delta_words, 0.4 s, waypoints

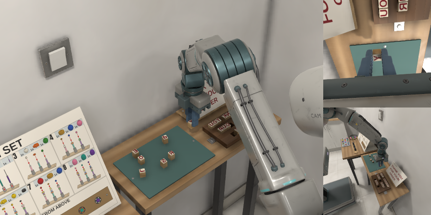R 66 988 1104, 0 100 0, 63 -1 -77, 16. Base. Camera 1056, -2 64 76, 100 3 0

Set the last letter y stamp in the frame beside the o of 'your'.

R right 93 down 1 away 28 tipaway 0 close 16 B500500500
